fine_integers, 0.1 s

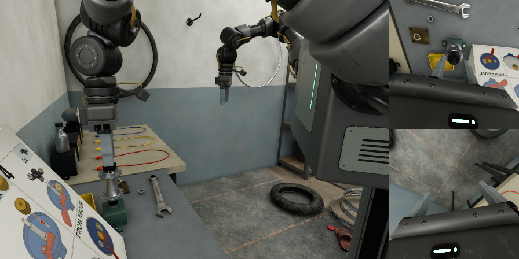R 395 -495 1008, 0 0 -100, 0 100 0, 110. L 541 175 963, 0 0 -100, -55 83 0, 37. Camera 231 547 1146, 28 -92 -26, -96 -29 1
39534,-49493,100826,-5,-31415,-8,11000,54069,17515,96255,9099,-30038,27,3749

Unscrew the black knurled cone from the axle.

39561,-49489,100814,-31,-31412,-6,11000,54180,17531,94741,8830,-30134,14,3749
